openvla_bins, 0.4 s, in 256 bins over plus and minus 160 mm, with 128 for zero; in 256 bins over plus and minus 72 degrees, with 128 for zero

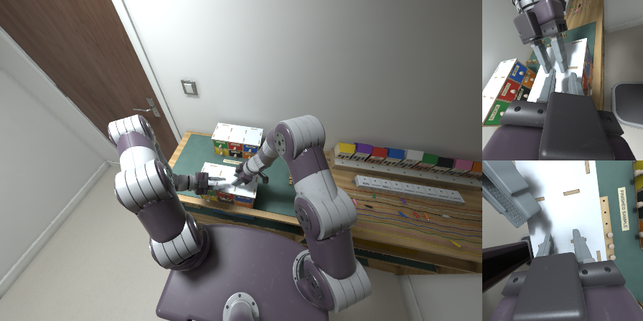R -26 93 792, -50 43 75, 20 -79 59, 40. L -87 105 746, 90 7 44, -6 100 -3, 27. Base. Camera 869, 0 -59 -81

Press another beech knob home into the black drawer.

128 128 128 128 128 128 109 140 92 146 177 135 161 73 128 128 128
